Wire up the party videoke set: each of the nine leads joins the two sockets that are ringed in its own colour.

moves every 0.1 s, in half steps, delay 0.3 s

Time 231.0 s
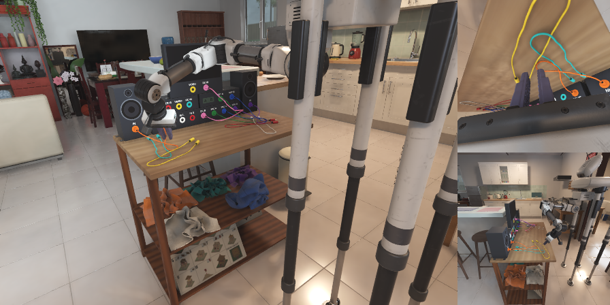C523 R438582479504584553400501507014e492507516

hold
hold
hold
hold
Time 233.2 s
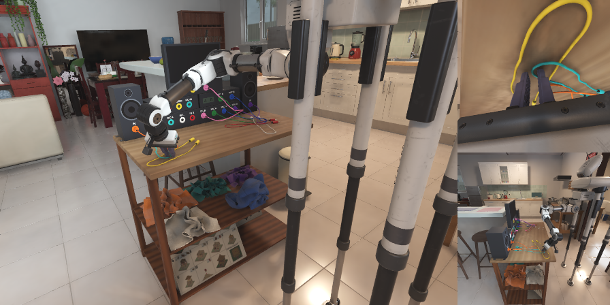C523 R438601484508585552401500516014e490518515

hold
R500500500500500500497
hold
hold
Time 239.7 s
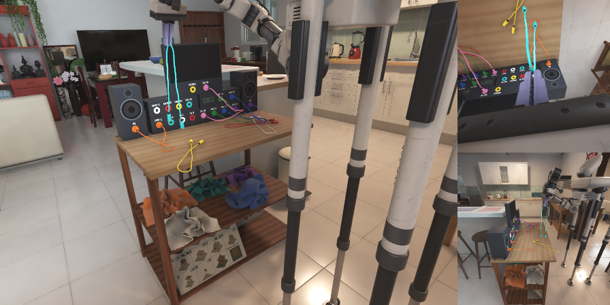C523 R446500493479594525423500436003e525478530

hold
hold
hold
hold
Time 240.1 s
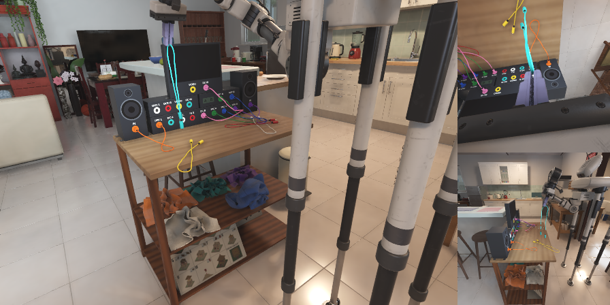C523 R446500494479594525423500436003e525478530

hold
hold
hold
hold
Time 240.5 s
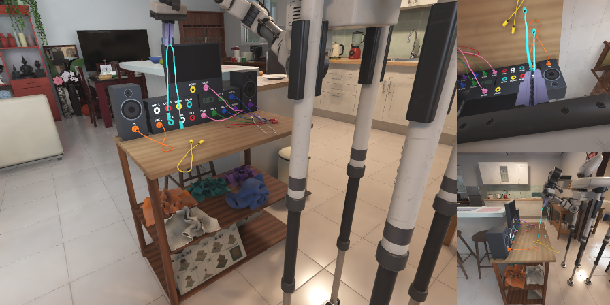C523 R446500494479594525423500436003e525478530

hold
hold
hold
hold
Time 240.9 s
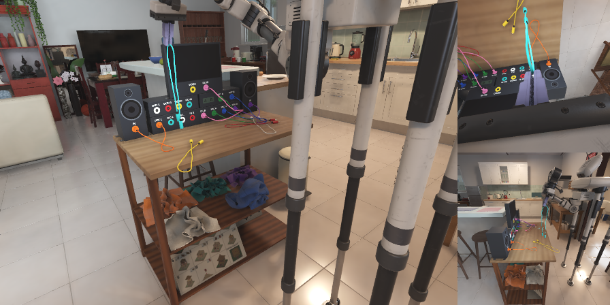C523 R446500493479594525423500436003e525478530

hold
hold
hold
hold
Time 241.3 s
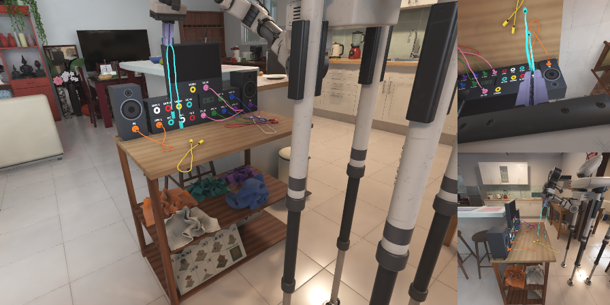C523 R446500494479594525423500436003e525478530

hold
hold
hold
hold
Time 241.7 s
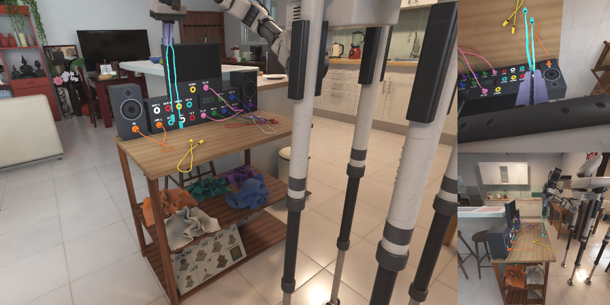C523 R446500493479594525423500436003e525478530

hold
hold
hold
hold
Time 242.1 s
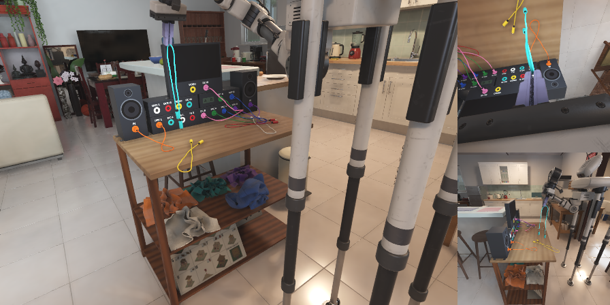C523 R446500494479594525423500436003e525478530

hold
hold
hold
hold
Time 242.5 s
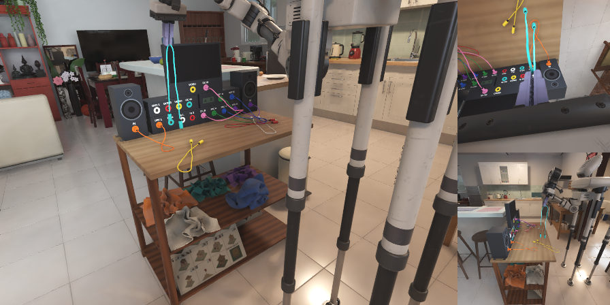C523 R446500493479594525423500436003e525478530

hold
hold
hold
hold
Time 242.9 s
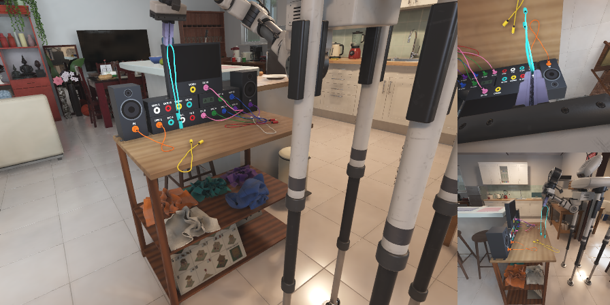C523 R446500494479594525423500436003e525478530

hold
hold
hold
hold
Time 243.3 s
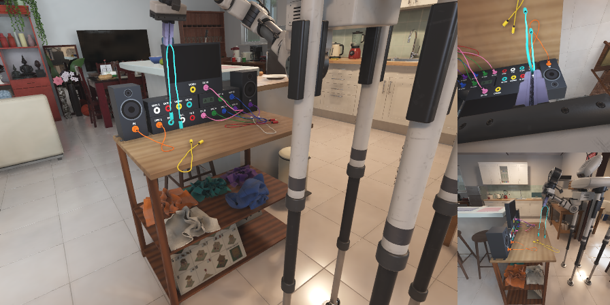C523 R446500494479594525423500436003e525478530

hold
hold
hold
hold
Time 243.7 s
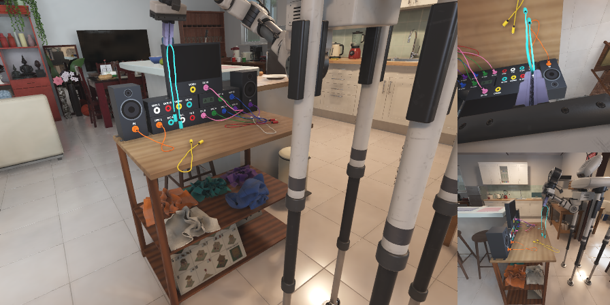C523 R446500493479594525423500436003e525478530

hold
hold
hold
hold
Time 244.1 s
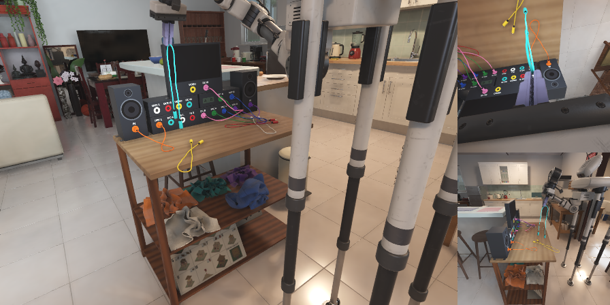C523 R446500494479594525423500436003e525478530

hold
hold
hold
hold
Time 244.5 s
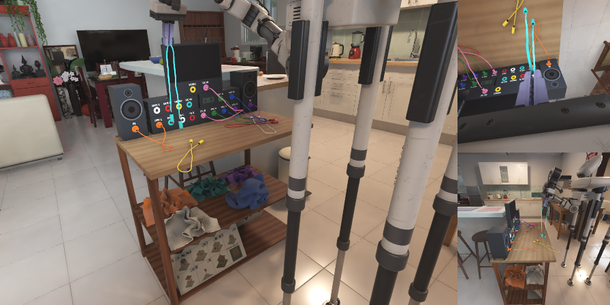C523 R446500493479594525423500436003e525478530

hold
hold
hold
hold
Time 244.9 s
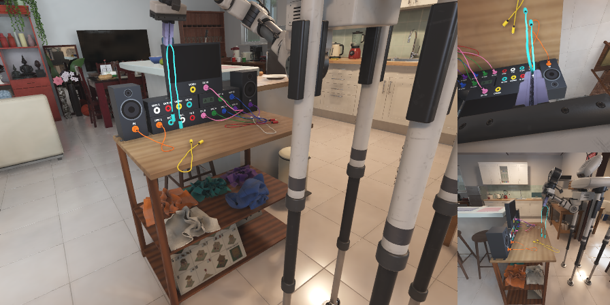C523 R446500494479594525423500436003e525478530

hold
hold
hold
hold
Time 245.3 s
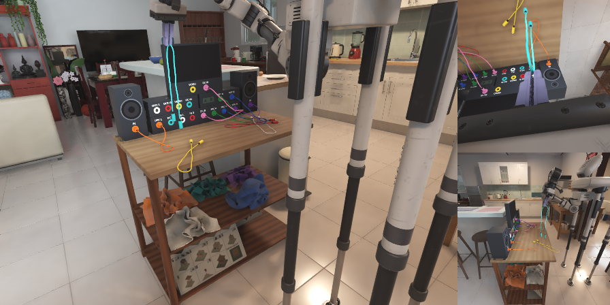C523 R446500493479594525423500436003e525478530

hold
hold
hold
hold
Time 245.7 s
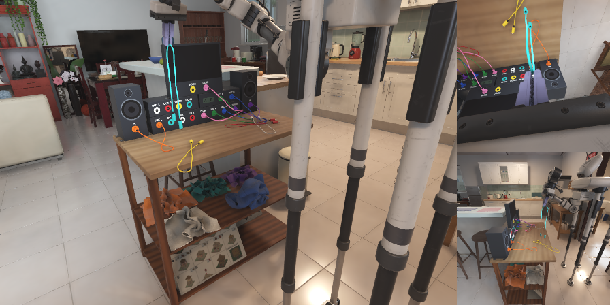C523 R446500494479594525423500436003e525478530

hold
hold
hold
R503504502
R510510507502498501500
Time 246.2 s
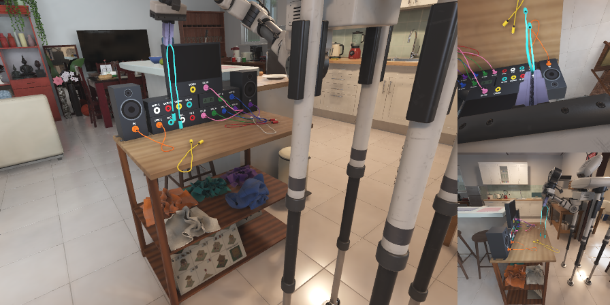C523 R446500493479594525423500436003e525478530

R518520516502494501500
R527528521503490502500
R535538530503488502500
R544546534503486502500e560536536
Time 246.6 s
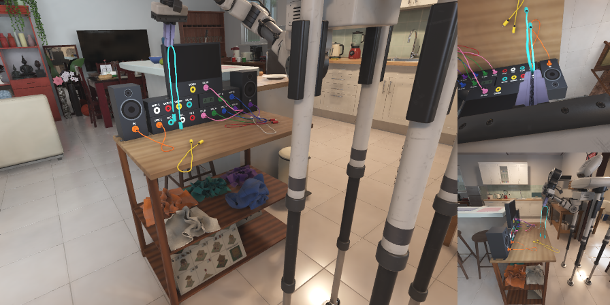C523 R447500494479594526423500436003e526478530

R556554542503486502500e588528536
R567560548503486502500e607524532
R574562551502486501500e613540531
R579564551500488500500e608558528
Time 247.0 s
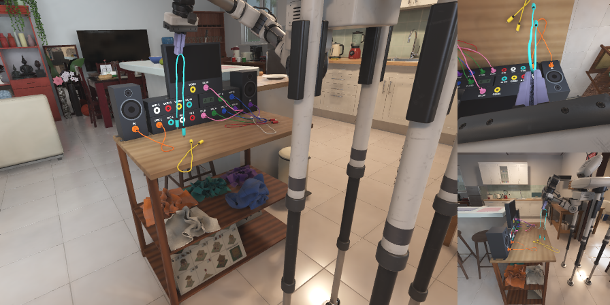C523 R455509500474593526429500429003e535485537

R580564553500492500500e605568521
R583562552498494499500e605570511
R587562550e610568500
R589562551498500496500e609570492
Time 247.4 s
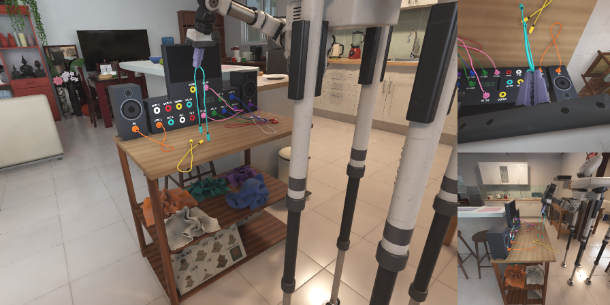C523 R470522510471592524436500423003e557493543

R587564550e609570482
R584566548498500496500
R582572546498500496500
R578576546496500495500
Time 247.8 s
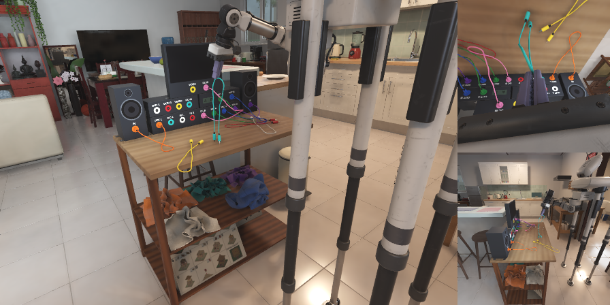C523 R488534521471593523437500422003e579507544

R576578545
R573582542498500496500e587564440
R573584540498500496500
R569586537498500496500
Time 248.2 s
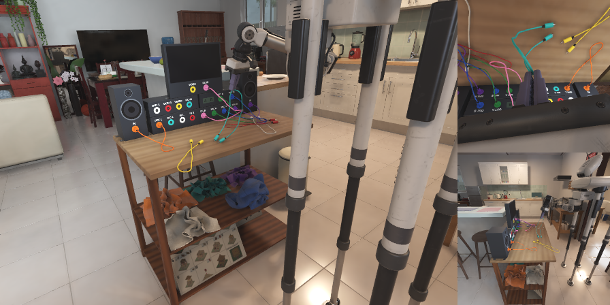C523 R504549530473594521438499422003e600523536

R567586538498502496500
R565584536
R563582535498500496500e549536434
R562578534498500496500e544528438
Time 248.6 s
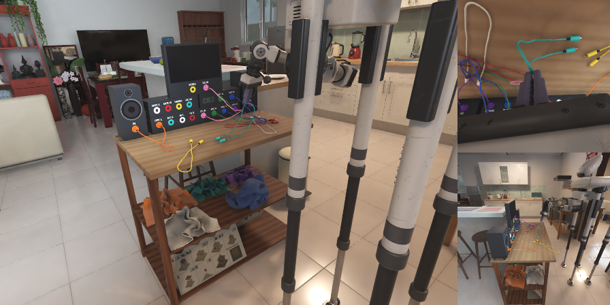C523 R518566537475595519438499422003e617536523

R560576533498500496500e535524444
R557570531498500496500e530522448
R550564526
R543554523500500497500
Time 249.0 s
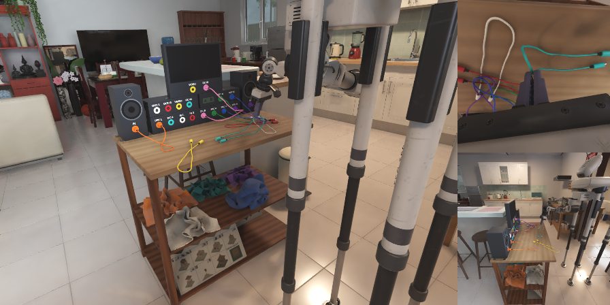C523 R530582545477596518437499422003e627545510

R535544520
R528536515500500497500
R520524510
R511516505
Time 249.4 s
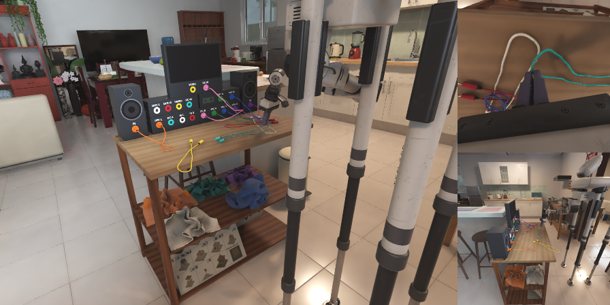C523 R539594550478596517438500422003e632549500

R505506503
hold
hold
hold
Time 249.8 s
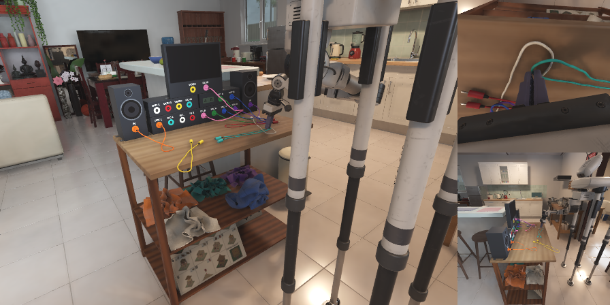C523 R543599552479596516438500422003e633551497

hold
R500500500500500500523
hold
hold
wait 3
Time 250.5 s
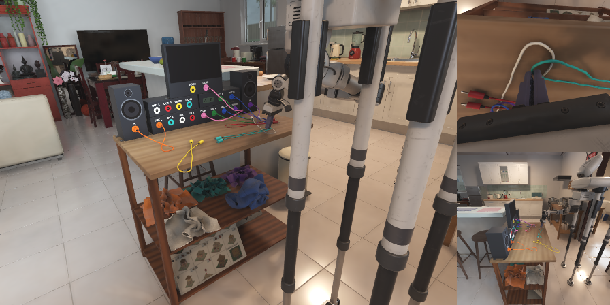C523 R543599552479596517438500422003e633551497

R500498500
R501494498
R501486498
R499478494500498500500
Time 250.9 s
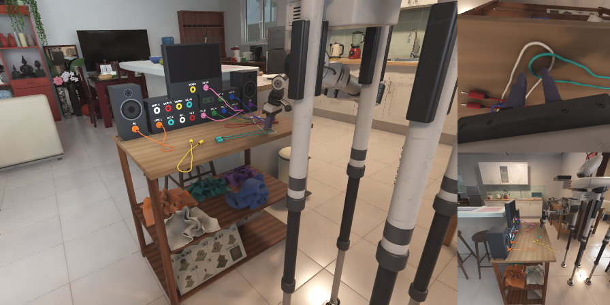C523 R543599552479596517438500422026e633551497

R491472491502492501500
R482466487500486503500
R470462486502482504500
R460462481503476507500
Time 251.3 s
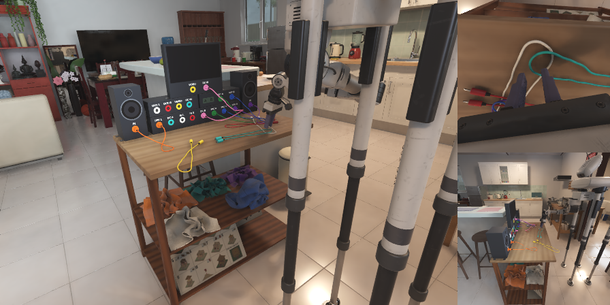C523 R543596551479596517438500422026e633550497

R447468477503470507500e487488528
R439476476504464508500
R430484474504462508500
R428490473503462510500
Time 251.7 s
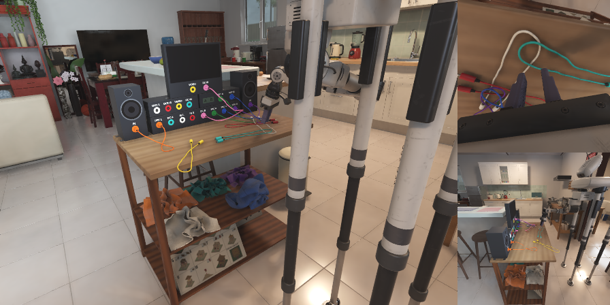C523 R538589548475596515448500414026e633548500

R427494472501462508500
R425498474500462510500
R424500473500462510500
R424500473500462510500e460508543
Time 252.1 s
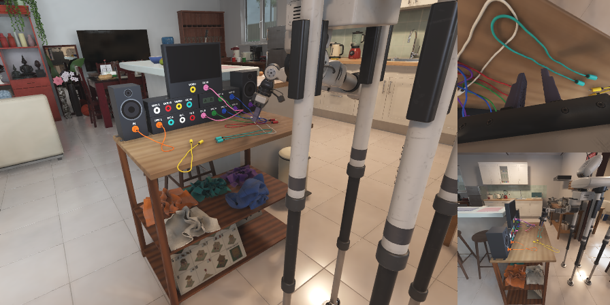C523 R525585543467594510471500404026e628547507

R425498471500462510500e454504543
R427500472500462510500
R430504474500462510500
R435510478497462510500
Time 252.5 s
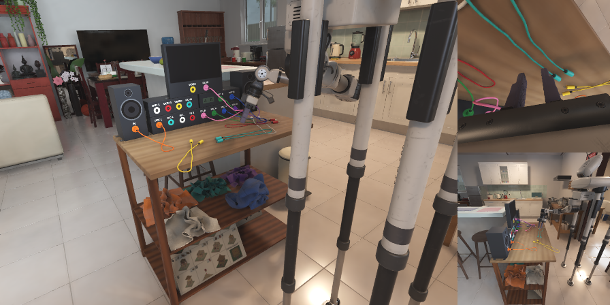C523 R510585538459591500498499400026e619550516

R445516480497464510500
R454522482497466508500
R466526486498470506500
R476526493498474506500
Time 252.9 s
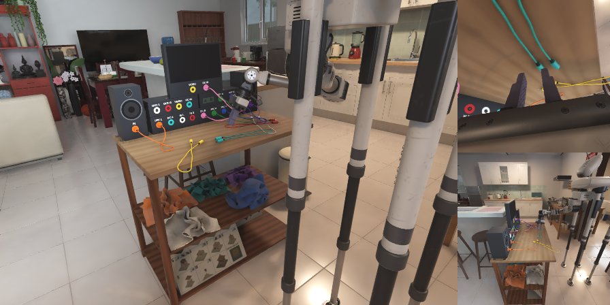C523 R496586533455588488525500403026e609552523

R486522495498482506500
R492516497498488503500
R497510498
R498504499500498500500
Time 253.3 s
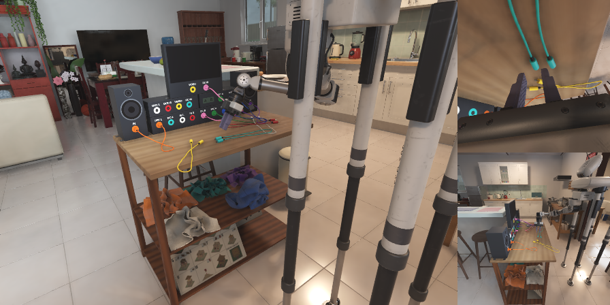C523 R488591530454586476545500411026e602555526

hold
hold
hold
R497510498
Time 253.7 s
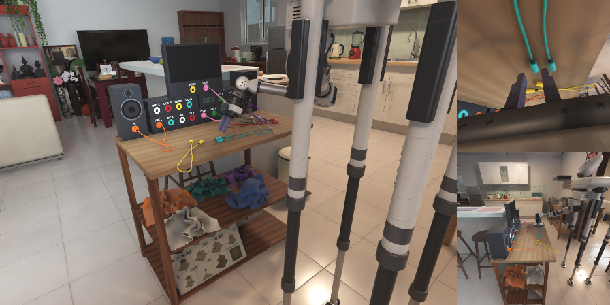C523 R487593529454585473550500414026e601557526

R490520493e497504500
R485532490
R484536488
R485530490
R490520493
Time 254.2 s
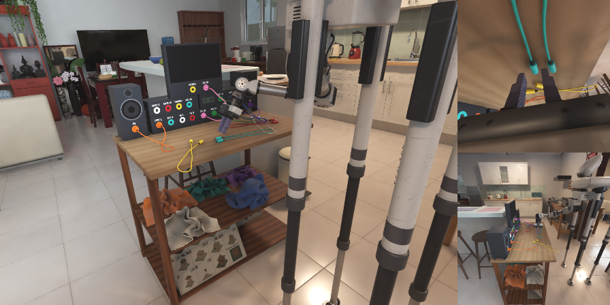C523 R486595528454585473550500414026e600558526

hold
hold
R500500500502500501474
hold
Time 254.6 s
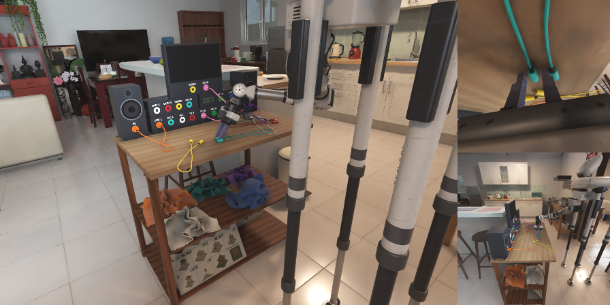C523 R483600527454585473550500414026e598560526

hold
hold
hold
hold
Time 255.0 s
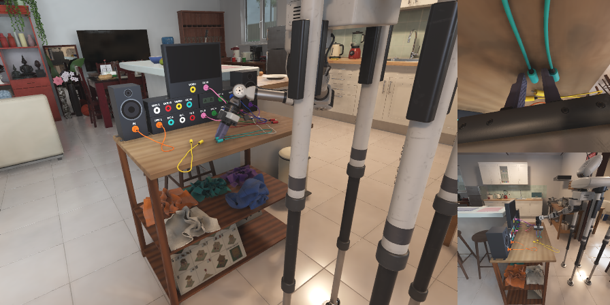C523 R483601526454585474550500414022e599560526

hold
R500496503
R500492503
R499482504500504500500
R495472507500510500500
R490460510500516500500
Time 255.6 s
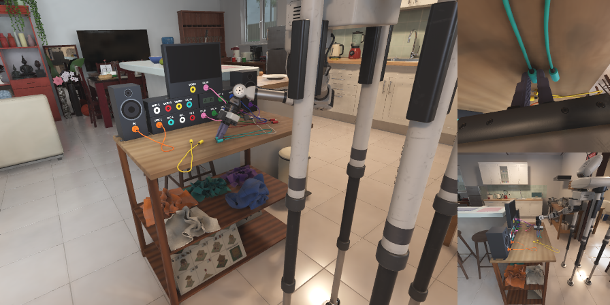C523 R483600527454585474550500414012e599560526

R482454514500522500500
R471452516500528500500e483480520
R460454518500534500500e473480525
R449462520500538500500e464484526
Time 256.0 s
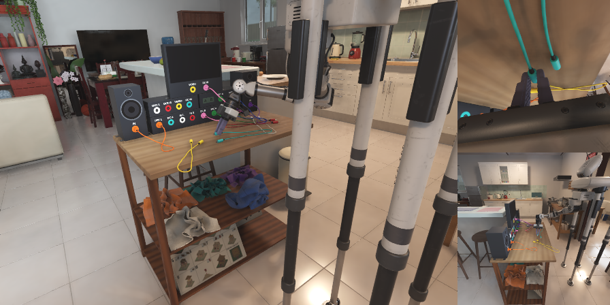C523 R482594528452585477543500410012e598559527

R444470524499540502500
R438482525499540502500
R434490527500540500500
R431498527502540501500
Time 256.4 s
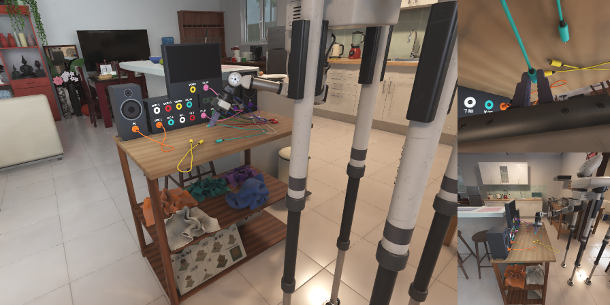C523 R474586532448585489520500402012e593555531

R430502529502542501500
R430504529502542501500e426498518
R427502529500540500500e421492517
R427502529500540500500
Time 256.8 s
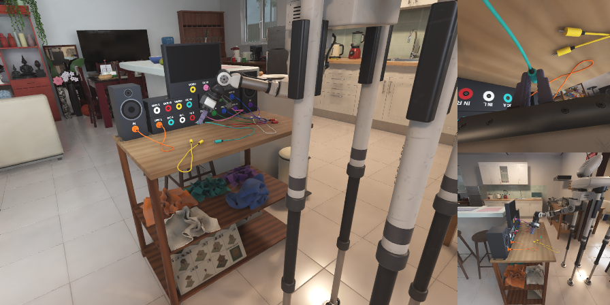C523 R460584538447585504492500400012e581554536

R430504529500540500500
R433506528502542501500
R439510527502542501500
R447514526502540501500
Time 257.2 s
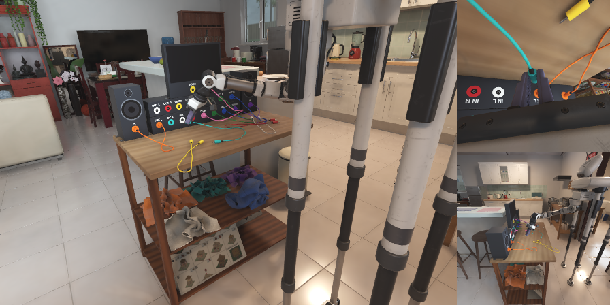C523 R448585543450585517468500405012e565554539

R456520527500540500500e434496492
R464522526500538500500
R472524522502536501500
R480524518502530501500
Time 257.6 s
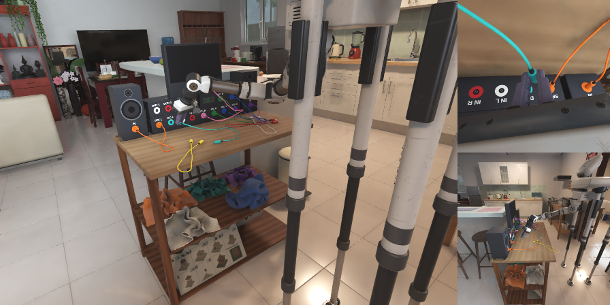C523 R435587549457585530442500418012e549554539

R487520515500524500500
R492514511500516500500
R495508507500510500500
R498504503
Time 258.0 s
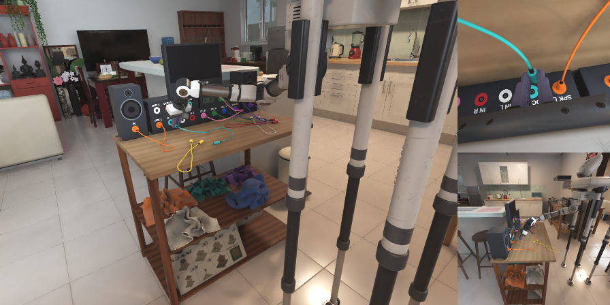C523 R429592554466585541423500437012e538554536

hold
hold
hold
R497498508
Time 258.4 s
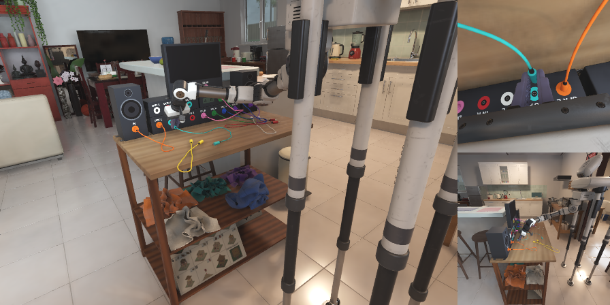C523 R428594555469585543419500442012e535555535

R494496518
R492492531
R490492537
R488492538500502500500e487482505
R487494532e485482504
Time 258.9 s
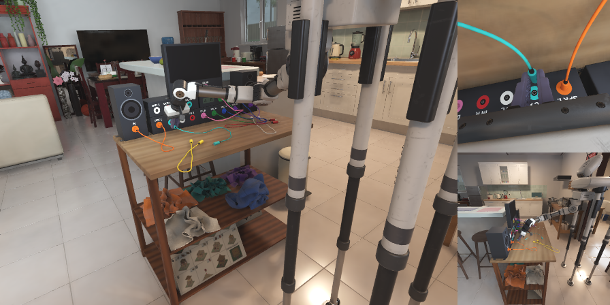C523 R427593556469585543419500442012e535554535

R485496528e487486501
R485498524502500501500
R486500520503500502500
R486500520505500503500
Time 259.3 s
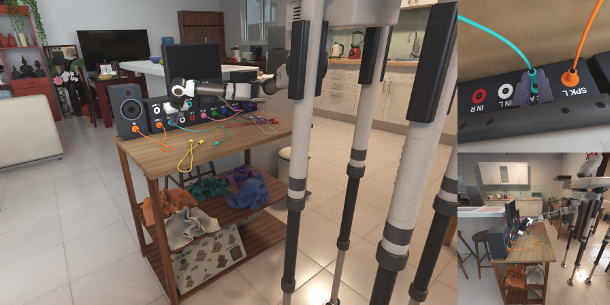C523 R425592564470585543418500443012e532551536

R486498520
R487498518505500503500
hold
R490498515
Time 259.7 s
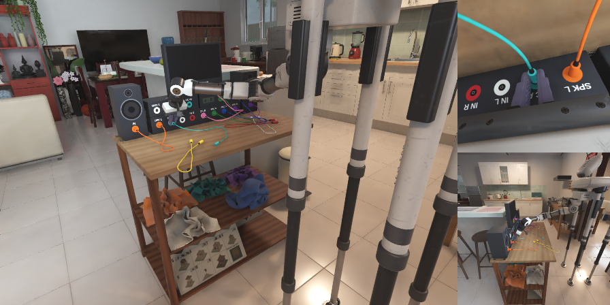C523 R423592567470585544418500443012e530550536

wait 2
R495498507502500504500
R500498500500500503500
R501500498500500500500
R502500497500500500510
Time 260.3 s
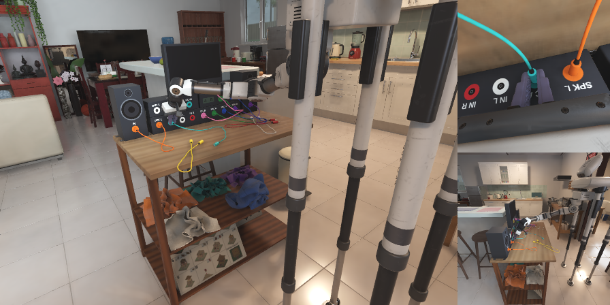C523 R422592568470585544418501443012e529550535

hold
hold
hold
hold
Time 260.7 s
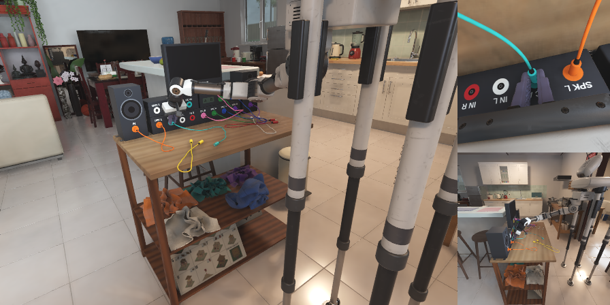C523 R422592568470585544418500443012e530550536

R501496498
R503490495499498502500
R510482485499496502500
R519476477
